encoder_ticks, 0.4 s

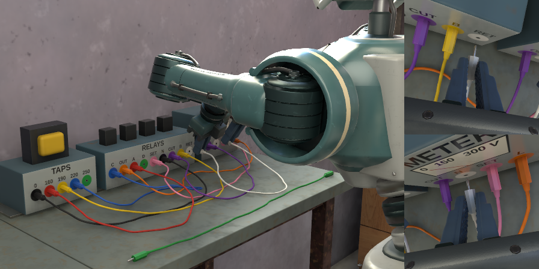R joints 106 49 -122 97 -99 40 -122, 583 -236 844, 50 19 -85, -1 -97 -22, 12. L joints 93 -4 -106 69 -111 59 -92, 578 -114 845, 51 -16 -85, 3 -98 20, 11. Torso joints 302. Base. Camera -443 943 1253, 67 -70 -24, -72 -69 0
3252,2608,656,3148,916,2503,654,12,3111,2003,840,2830,788,2723,998,11,302,0,0,2048

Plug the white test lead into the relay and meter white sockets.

3240,2605,655,3142,907,2488,648,0,3098,2002,835,2815,780,2702,984,0,302,0,0,2048
